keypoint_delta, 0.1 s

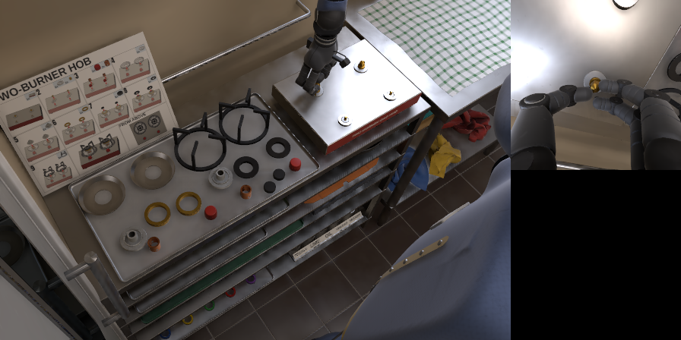R 225 1142 1012, 0 100 0, -66 0 -75, 4, tips 0 -17 159, 15 14 161, -15 6 158. Base. Camera 1229, 4 85 53, 100 -4 0

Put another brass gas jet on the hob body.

R501500501500499493500499508t500505498i500493496m500500500 B500500500
